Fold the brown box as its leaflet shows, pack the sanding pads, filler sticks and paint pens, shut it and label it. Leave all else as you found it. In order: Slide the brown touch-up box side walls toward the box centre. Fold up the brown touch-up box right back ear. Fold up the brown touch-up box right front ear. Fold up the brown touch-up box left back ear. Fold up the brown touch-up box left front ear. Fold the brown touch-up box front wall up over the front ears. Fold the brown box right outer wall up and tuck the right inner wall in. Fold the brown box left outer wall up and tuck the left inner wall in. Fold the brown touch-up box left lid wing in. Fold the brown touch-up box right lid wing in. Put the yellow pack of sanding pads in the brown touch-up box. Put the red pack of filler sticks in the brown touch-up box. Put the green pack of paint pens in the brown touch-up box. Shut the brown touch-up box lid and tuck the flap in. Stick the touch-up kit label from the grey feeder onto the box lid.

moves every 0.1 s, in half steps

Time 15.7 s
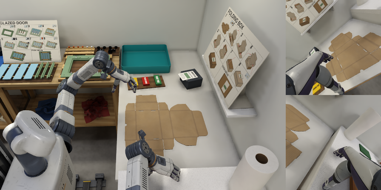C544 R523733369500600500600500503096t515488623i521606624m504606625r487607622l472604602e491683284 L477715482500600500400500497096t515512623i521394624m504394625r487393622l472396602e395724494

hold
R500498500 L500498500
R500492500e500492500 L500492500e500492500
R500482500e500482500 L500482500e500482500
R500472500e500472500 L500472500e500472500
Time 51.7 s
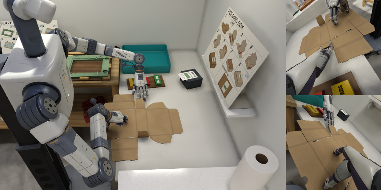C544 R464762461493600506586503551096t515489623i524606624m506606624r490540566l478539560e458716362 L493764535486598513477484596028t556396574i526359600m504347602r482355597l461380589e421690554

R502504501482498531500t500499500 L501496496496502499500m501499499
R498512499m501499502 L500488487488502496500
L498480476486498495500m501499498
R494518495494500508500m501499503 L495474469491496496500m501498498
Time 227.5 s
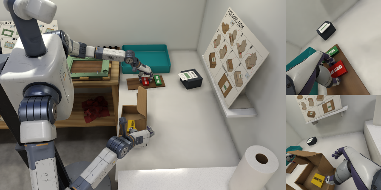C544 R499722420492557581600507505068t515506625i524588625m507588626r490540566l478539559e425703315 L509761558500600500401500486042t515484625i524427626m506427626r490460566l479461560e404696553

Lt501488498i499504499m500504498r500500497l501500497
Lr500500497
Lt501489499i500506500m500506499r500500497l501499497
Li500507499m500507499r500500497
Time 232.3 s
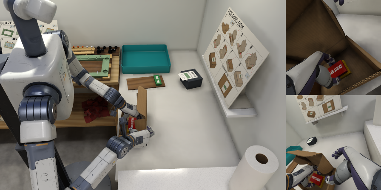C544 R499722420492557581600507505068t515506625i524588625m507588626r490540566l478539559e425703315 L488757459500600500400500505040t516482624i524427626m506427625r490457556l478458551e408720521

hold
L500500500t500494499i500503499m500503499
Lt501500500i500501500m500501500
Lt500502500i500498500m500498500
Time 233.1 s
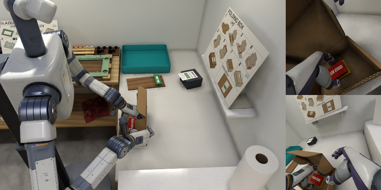C544 R499722420492557581600507505068t515506625i524588625m507588626r490540566l478539559e425703315 L488757459500600500400500504056t515489624i524418626m506418625r490457559l479461553e408720521

Lr500501503
Lr500503504l500500502
Lr500502504l500499503
L500488500
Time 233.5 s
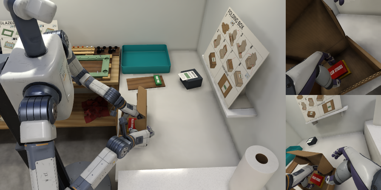C544 R499722420492557581600507505068t515506625i524588625m507588626r490540566l478539559e425703315 L488757459500600500400500504055t515488624i524418626m506418625r490460564l478460557e408720521

L500464500r500500502l500500502
L499434502500500503500r500500502l500500501
L494406505501500508500
L472412521501500516500l500500501
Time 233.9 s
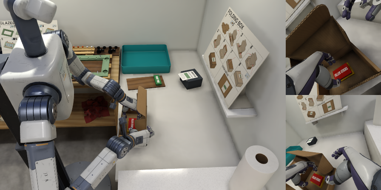C544 R499722420492557582600507505068t515506625i524588625m507588626r490540566l478539559e425703315 L487742460497600500400497504055t515488624i524418626m506418625r490460566l478460559e412720521

L434446548501500523500e493482540
L425480579501500523500e458468571
L446496604501500516500l501501501
L476504619501500506500
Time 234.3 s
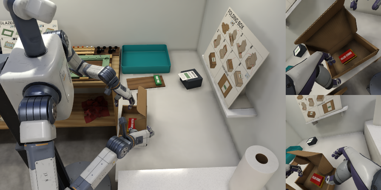C544 R499722420492557582600507505068t515506625i524588625m507588626r490540566l478539559e425703315 L475738477484599500401484504055t515488624i524418626m506418625r490460566l479461560e406714533

L493508627
L506508626500500497500
L516508626501498496500
L535508618501496496500
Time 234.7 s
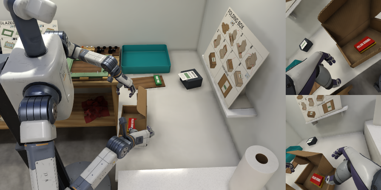C544 R499722420492557582600507505068t515506625i524588625m507588626r490540566l478539559e425703315 L477739504486599500401486504055t515488624i524418626m506418625r490460566l479461560e393696552

L562508605502494494500
L583508596500492493500
L593508593500490493500
L588508593500490493500
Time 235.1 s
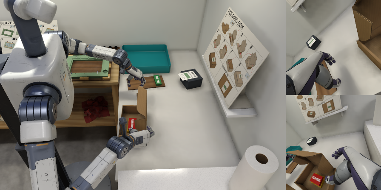C544 R499723420492557581600507505068t515506625i524588625m507588626r490540566l478539559e425703315 L494741524490600500401490498055t515488624i524418626m506418625r490460566l479461560e397692556

L587508594500492493500
L587508594502492491500
L588510593502490491500
L589510591502490494500
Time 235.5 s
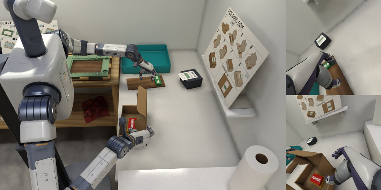C544 R499722420492557581600507505068t515506625i524588625m507588626r490540566l478539559e425703315 L513743544495600499400495491055t515488624i524418626m506418625r490460566l479461560e407693555

L588510590502492494500
L581518585502492494500
L568538570502492494500
L546538546
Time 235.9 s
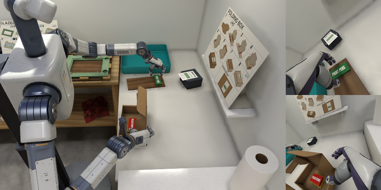C544 R499722420492557581600507505068t515506625i524588625m507588626r490540566l478539559e425703315 L529748560499600499401499486055t515488624i524418626m506418625r490460566l479461560e422695551

L522524521502498497500
hold
hold
hold
